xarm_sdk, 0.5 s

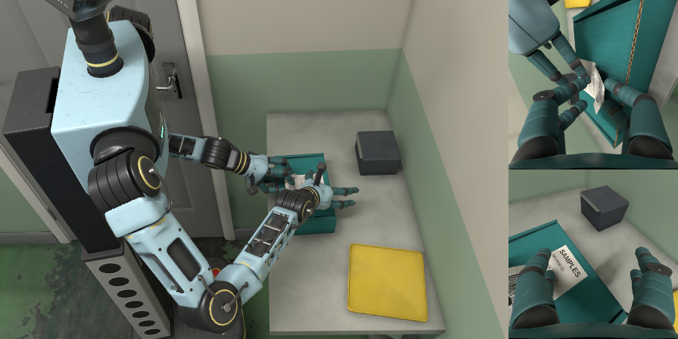R 516 -50 104, 60 55 -57, 72 -69 9, 112, tips 18 -66 131, 19 66 131, -19 66 131, -19 -69 130. L 406 1 104, 82 -12 -56, -55 8 -83, 22, tips 18 22 131, 19 -16 130, -19 -16 131, -19 21 131. Base. Camera 235 -720 1051, 7 63 -77, 98 -17 -5
right.set_servo_cartesian([515.6, -49.9, 104.4, 171.4, -54.6, 53.0])
right.set_gripper_position(850)
right.move_thumb(18.3, -66.3, 131.2)
right.move_index(18.6, 66.1, 131.0)
right.move_middle(-18.6, 66.0, 131.1)
right.move_ring(-18.6, -68.9, 130.1)
left.set_servo_cartesian([406.3, 1.5, 104.1, -124.1, 0.1, -98.3])
left.set_gripper_position(167)
left.move_thumb(18.3, 22.2, 130.8)
left.move_index(18.6, -15.9, 130.0)
left.move_middle(-18.6, -16.4, 130.7)
left.move_ring(-18.6, 21.1, 131.2)
base.move(0.0, 0.0, 0.0)

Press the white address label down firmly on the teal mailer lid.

right.set_servo_cartesian([516.9, -51.1, 96.6, 166.8, -53.9, 56.5])
right.move_middle(-18.6, 66.0, 131.2)
right.move_ring(-18.6, -52.8, 135.2)
left.set_servo_cartesian([400.5, 2.9, 105.2, -124.3, 0.1, -98.2])
left.set_gripper_position(164)
left.move_thumb(18.3, 22.9, 130.8)
left.move_index(18.6, -15.9, 131.0)
left.move_middle(-18.6, -16.3, 130.8)
left.move_ring(-18.6, 20.1, 131.2)
base.move(0.2, 0.1, 0.0)
